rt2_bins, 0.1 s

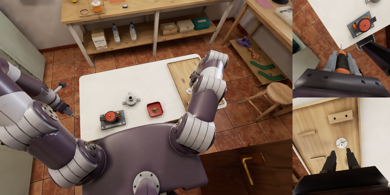R 455 -498 109, -1 0 -100, 0 100 0, 34. L 349 331 311, 0 1 -100, -66 -75 -1, 30. Base. Head -13 63. Camera 5 -20 970, 44 -10 -89, -23 -97 0

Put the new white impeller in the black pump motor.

0 128 129 119 129 128 126 171 128 129 128 128 128 128 255 128 128 128 128 128
